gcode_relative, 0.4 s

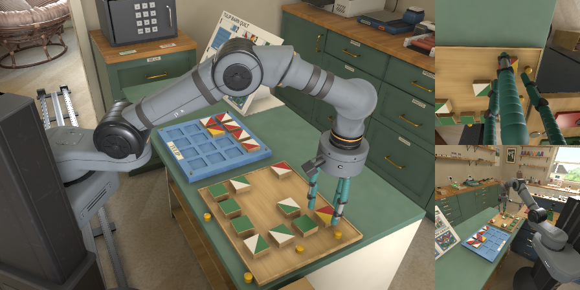R 244 -602 50, 1 0 -100, 3 -100 0, 61. Base. Camera -411 -568 671, 76 29 -58, 36 -93 0

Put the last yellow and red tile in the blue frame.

G91 G1 X1.9 Y2.5 Z-16.9
